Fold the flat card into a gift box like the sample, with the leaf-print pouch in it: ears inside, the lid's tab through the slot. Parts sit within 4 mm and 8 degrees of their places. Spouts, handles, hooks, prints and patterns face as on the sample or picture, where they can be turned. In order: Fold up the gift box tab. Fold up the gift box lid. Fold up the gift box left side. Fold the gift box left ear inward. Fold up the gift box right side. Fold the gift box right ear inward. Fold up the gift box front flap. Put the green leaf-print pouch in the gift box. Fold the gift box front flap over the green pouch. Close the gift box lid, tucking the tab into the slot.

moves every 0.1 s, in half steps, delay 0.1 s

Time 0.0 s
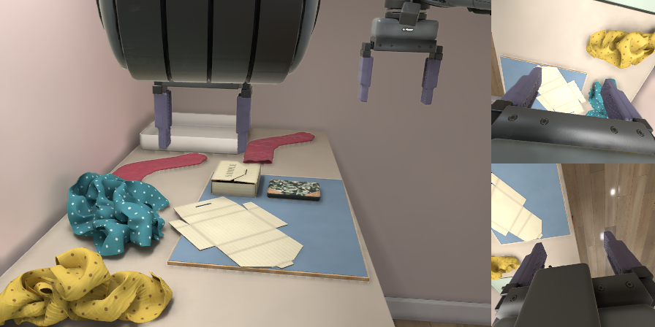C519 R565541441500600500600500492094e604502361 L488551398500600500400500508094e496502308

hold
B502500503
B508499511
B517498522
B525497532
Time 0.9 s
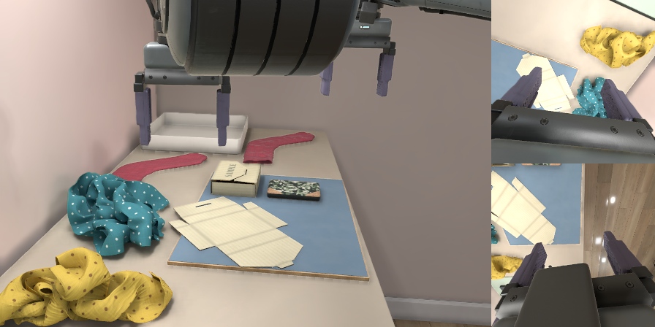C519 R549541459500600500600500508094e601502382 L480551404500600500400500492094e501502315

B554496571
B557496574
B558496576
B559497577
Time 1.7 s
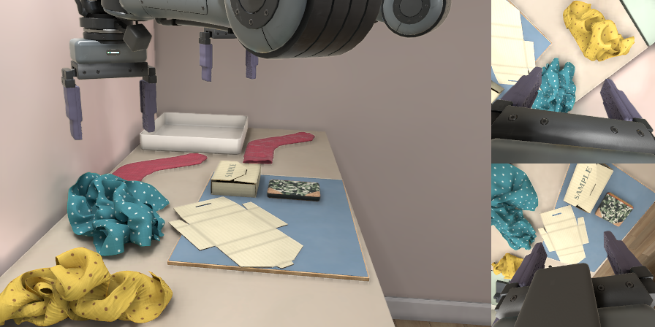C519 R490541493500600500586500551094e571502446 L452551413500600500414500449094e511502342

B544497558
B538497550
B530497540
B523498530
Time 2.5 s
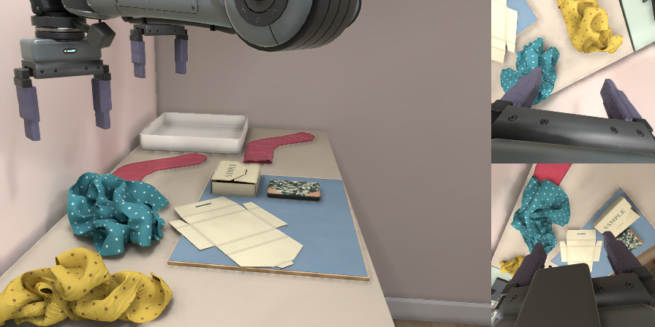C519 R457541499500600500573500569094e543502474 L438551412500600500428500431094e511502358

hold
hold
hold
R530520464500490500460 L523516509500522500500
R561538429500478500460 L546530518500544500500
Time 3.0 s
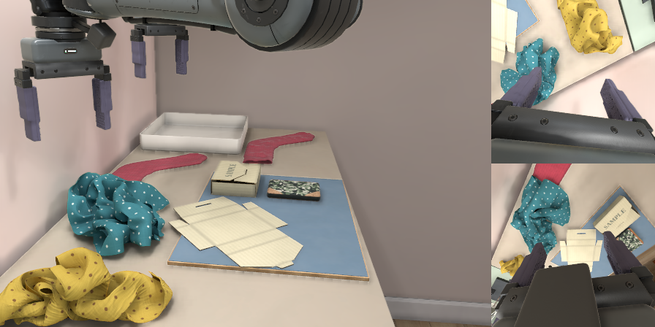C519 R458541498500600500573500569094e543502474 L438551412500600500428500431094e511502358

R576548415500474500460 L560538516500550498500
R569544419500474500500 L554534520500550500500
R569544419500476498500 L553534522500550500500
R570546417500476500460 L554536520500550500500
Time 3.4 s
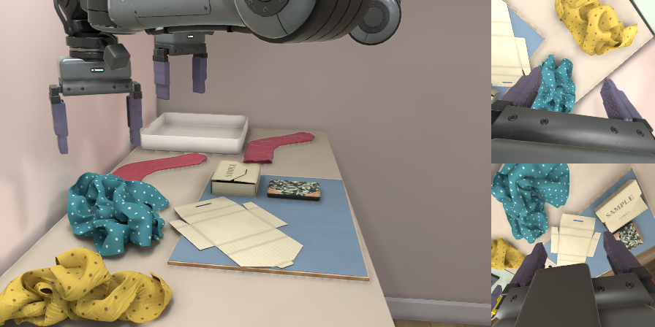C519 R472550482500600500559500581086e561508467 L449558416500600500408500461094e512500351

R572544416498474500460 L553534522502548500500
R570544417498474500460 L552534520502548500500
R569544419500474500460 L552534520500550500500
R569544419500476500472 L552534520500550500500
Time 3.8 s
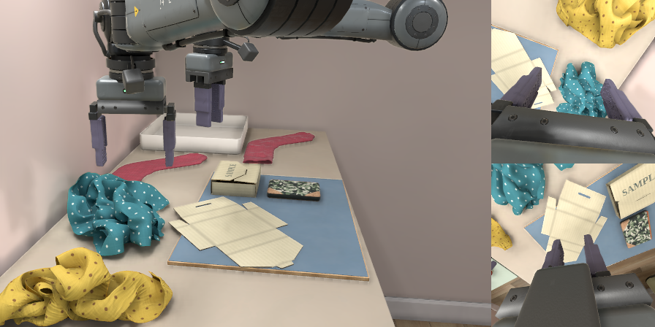C519 R488560463500600500542500591028e579509464 L461566421500600500400500498094e506498343

R569544419500476498500 L553536522500550500500
R571544419500474498500 L555536522500550498500
R569544419498474500500 L552534520501550498500
R571544419498476500500 L553534522501548498500
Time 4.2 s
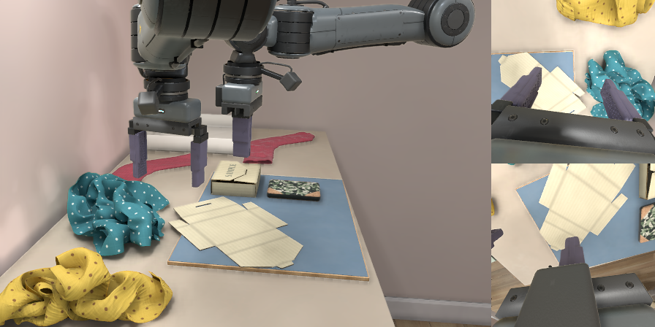C519 R503570445500600501524499597000e590507468 L473574425499600499407500537094e492499340

R568544417498476500500 L552534520500548500500
R569544419500474500500 L551534523500550500500
R569544419500474500500 L552534520500550498500
R564542425498478500500 L550532519501546498500
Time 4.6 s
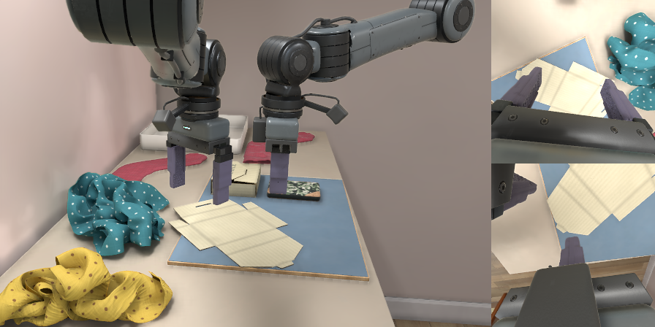C519 R519580427500600501504499600000e593506476 L485582430499600499428500569094e479501344

R540526455498486499500 L530520511502528500500
R513508485 L509506502
R500498498500500500500
hold
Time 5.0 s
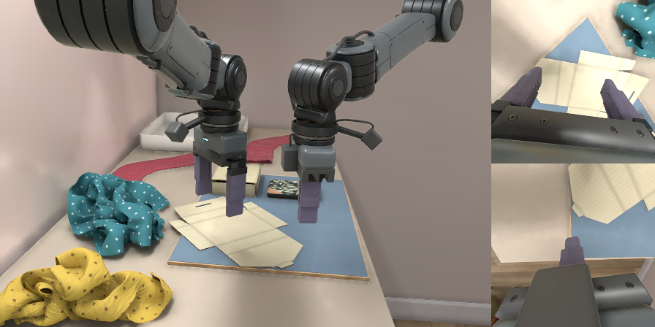C519 R528586416500600500493500600000e590506477 L492586432499600500445500583094e473503349

R498500500
R498504500 L500506502
R498526499 L511538503
R497550497 L520572505500500498500
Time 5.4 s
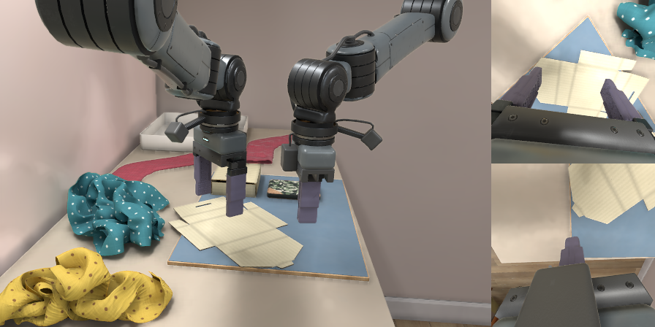C519 R528586416500600500494500600000e590506477 L492587432500600500444500583094e473503349

R497560497 L524588504
R499560496 L524584504500500500500
R497560497498500500500 L515558502
R497558497 L504530499
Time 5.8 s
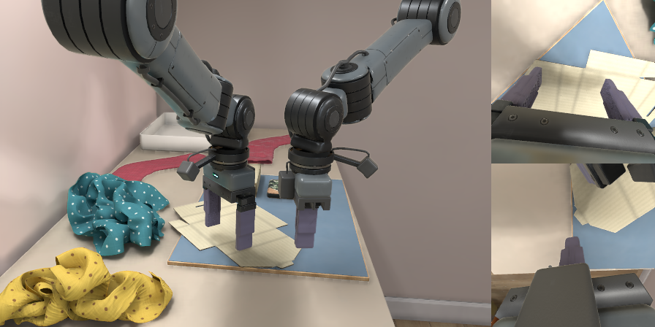C519 R528599415500600500494500600000e587507473 L497604433500600500445500583094e471505359

R496542499 L500518498
R497526503 L500516500
R498514509
R500504508
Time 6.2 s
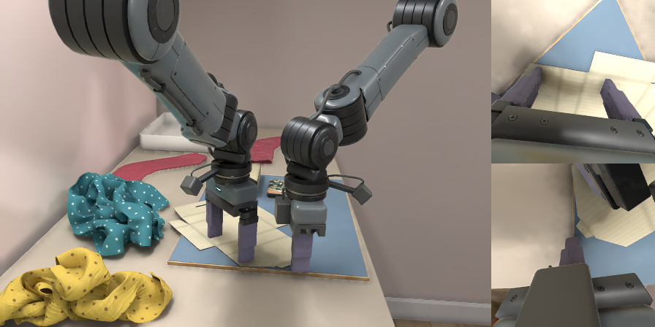C519 R527608415500600500494500600000e584508469 L497608433500600500444500583094e472506361

R495500512
R492500516 L500514500
R493500514
hold
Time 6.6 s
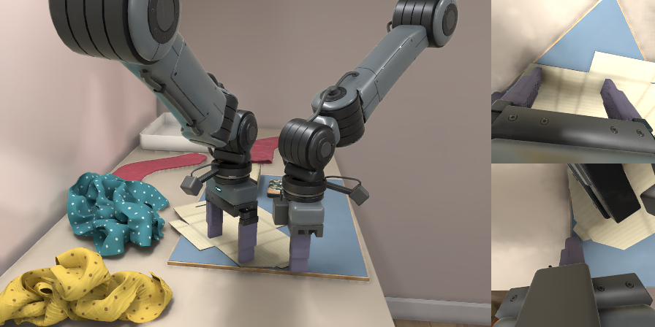C519 R526609416500600499493501600000e584508469 L497608433500600500444500583094e471506361

hold
R496498507
R494496508
R494494508
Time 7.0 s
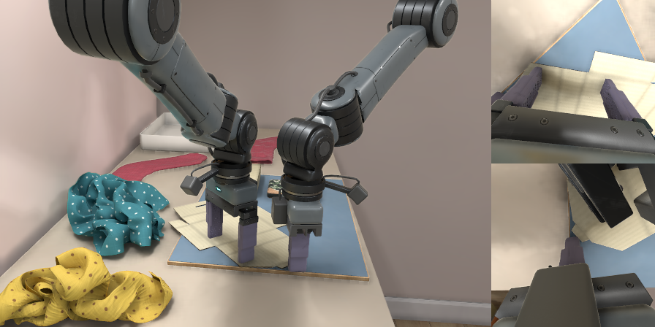C519 R526609417500600499493501600000e584508469 L497608433500600500444500583094e471506361

R492490508
R492490508
R492492510
R490492511
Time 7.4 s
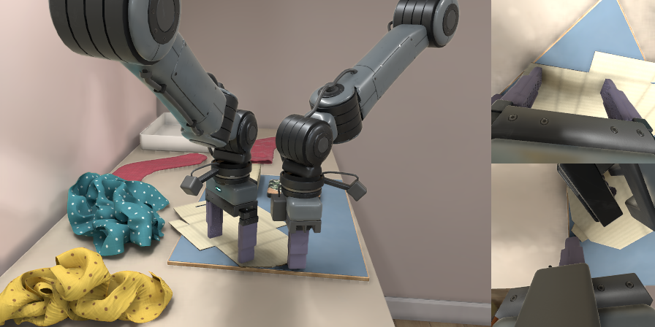C519 R525607417501600499493501600000e585508470 L497608433500600500444500583094e471506361

R489494513
R489498513
R489500515
R491504513
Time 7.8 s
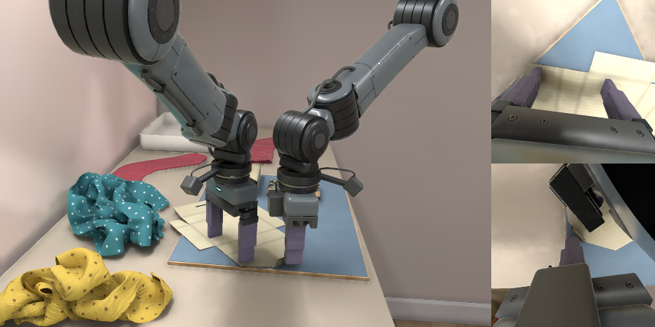C519 R524606419500600499493501600000e585508470 L497608433500600500444500583094e471506361

R495504512
R496508509
R496510507
hold
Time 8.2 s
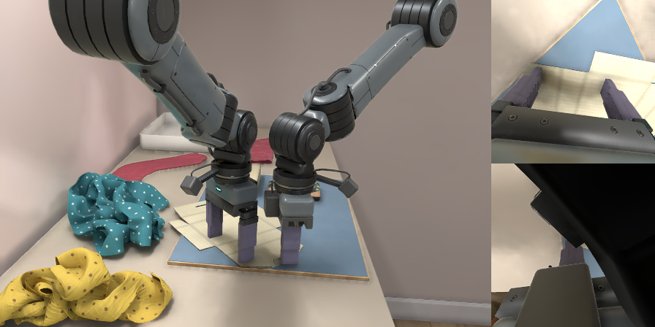C519 R523608421500600499493501600000e584508471 L497608433500600500444500583094e471506361

hold
hold
R502494501
R508488498 L500512500500500500460
R512486497 L500500502500500500460
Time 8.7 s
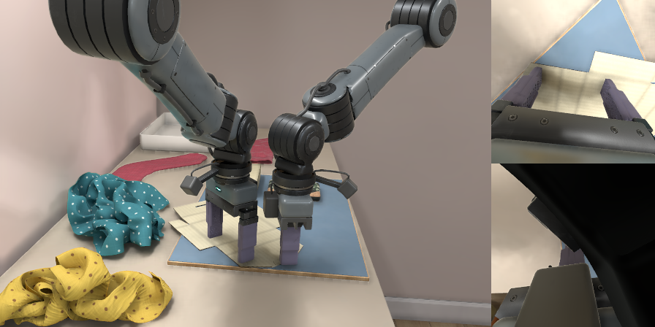C519 R522608421500600499494501600000e584508471 L497608433500600500444500583094e472506361

R514486497 L501488512500504500460
R512486497 L498486544500526498500
R516490500 L497492571500550498460
R524500513 L496498585500558500460
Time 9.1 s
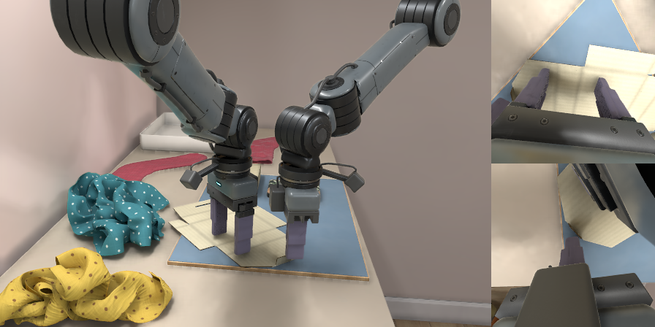C519 R525604420500600499494501600000e587508472 L497607437500600500452500588065e471507364

R529512518 L496500585500560500460
R525518519 L496500585500560500460
R516518515 L497500579500556500460
R507516511 L497506548500534500500
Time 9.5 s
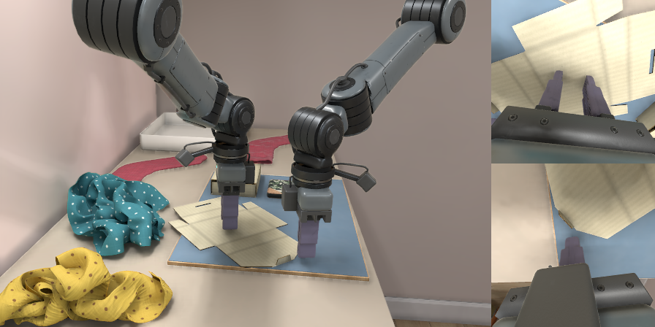C519 R530606423500600500493500600000e590506475 L496606456500600500496500600026e469507384

R501514504 L499514515
R496508501 L499520496
R497504503 L498518500500500500500
R494502510
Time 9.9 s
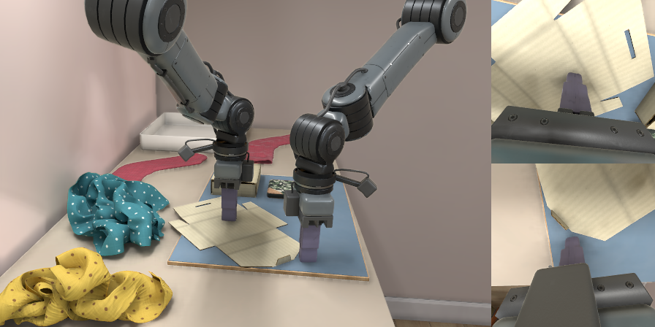C519 R531609424500600499494501600000e590506475 L496608463500600500511500599000e469506393

R491500513 L498516499
hold
hold
R496494507
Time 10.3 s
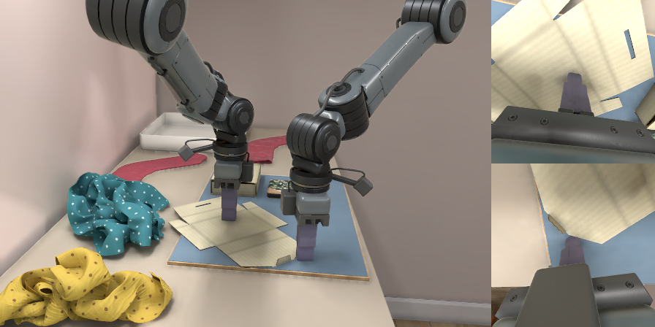C519 R530609426500600499493501600000e590506475 L496608463500600500511500599000e469506393

R493488506
R494480508
R492472508
R489466513
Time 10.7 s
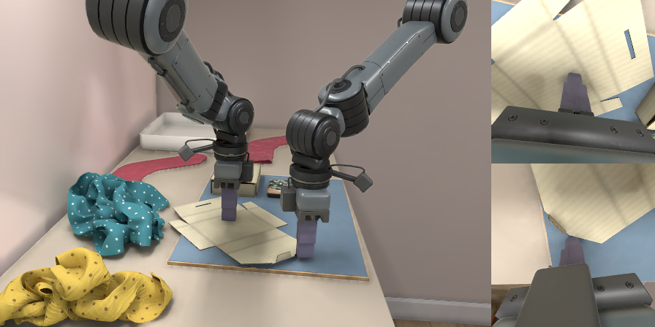C519 R530606426501600499493501600000e591506475 L496608463500600500511500599000e469506393

R486462518
R480462528
R476464535502502501500
R469472543
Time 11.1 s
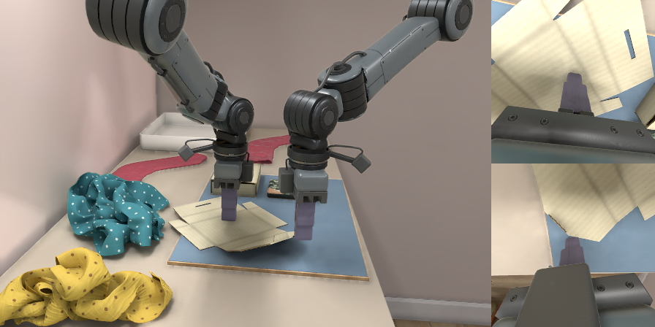C519 R529599428501600498493502600000e594505477 L496608463500600500511500599000e469506393

R469482543
R472490538
R474504535
R482530521e481504507
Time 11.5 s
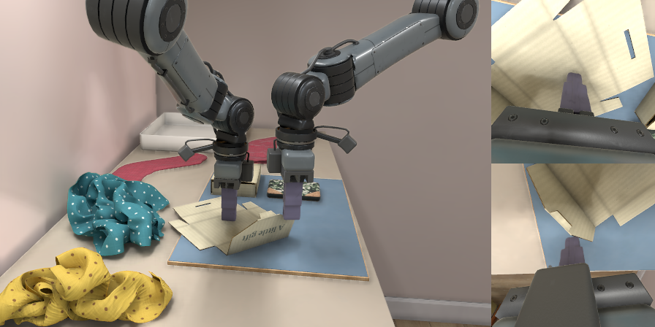C519 R524593435501600499494501600000e596505477 L496608463500600500511500599000e469506393

R496550507 L500516498
R500548502
R500540502
R500536508
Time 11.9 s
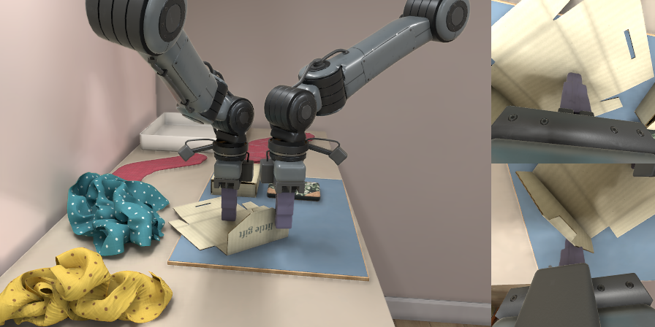C519 R521600438500600500494500600000e592505478 L496608463500600499511501599000e469506393

R495520512
R492494510
R496488509
R495484512
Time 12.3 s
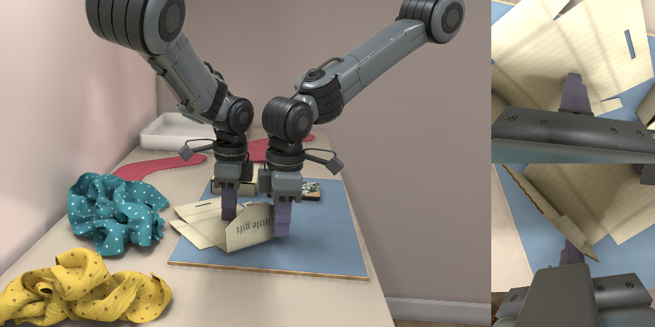C519 R520604439500600500494500600000e590506477 L496608463500600500511500599000e469506393

R491484515
R490482517
R488482519
R489486521
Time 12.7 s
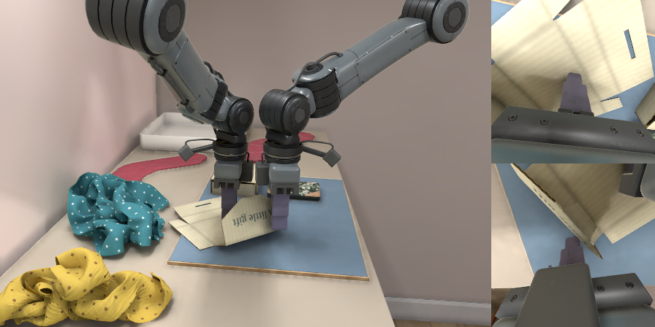C519 R519601441501600499494501600000e592506477 L496608463500600500511500599000e469506393

R488490519
R491494515
hold
hold
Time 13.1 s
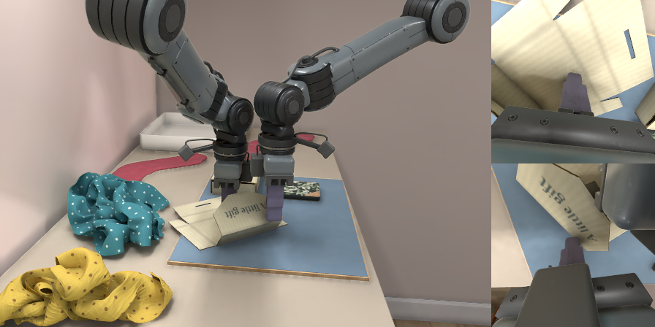C519 R517599444500600499494501600000e592506477 L496608463500600500511500599000e469506393

hold
R511502485
R525504467
R542504463
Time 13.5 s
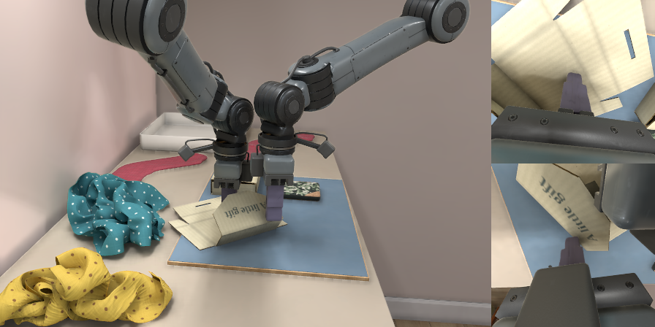C519 R518599443500600500494500600000e592506477 L496608463500600500511500599000e469506393

R556504476
R564506511
R559508549
R532510581
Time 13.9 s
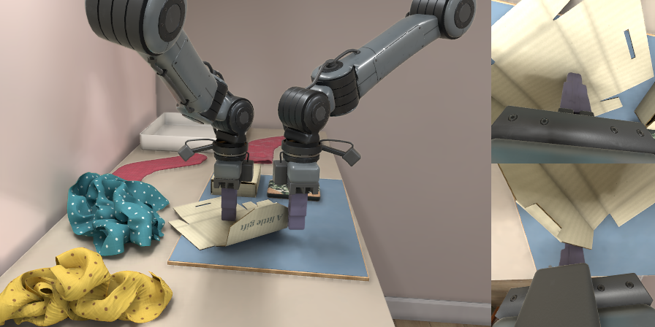C519 R529600439500600500494500600000e598503481 L496608463500600500511500599000e469506393

R500512591e516488523 L500514498
R481512581 L499502496
R474512568 L497488486
R469512557 L487486456
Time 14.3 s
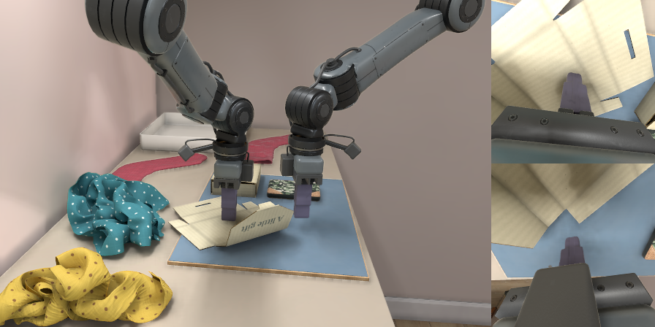C519 R531603457500600500494500600000e602501486 L496608463500600500511500599000e469506392

R469514557 L478494427e475500424
R471514557500498500500 L477500413
R474514552 L478502419
R481518533 L486508452
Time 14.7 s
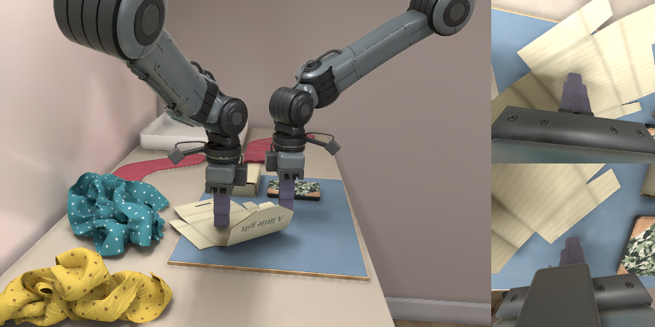C519 R525606470500600500493500600000e597502487 L492606449500600500511500599000e464506378

R490520509 L494514485500498500500
R496512499 L502518500
R495504495 L500518500
R490502492 L500516500
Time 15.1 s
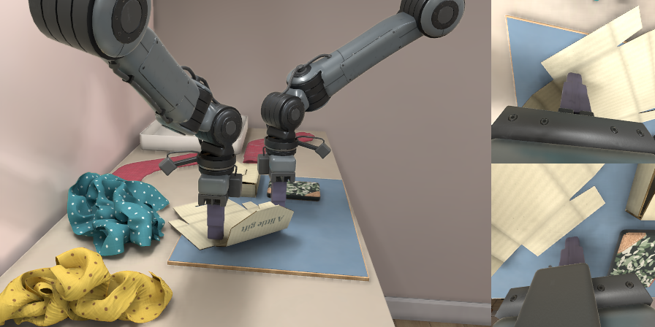C519 R522609474500600500493500600000e593503487 L490608443500600500510500599000e462505374

R489502490
R490502492
hold
hold
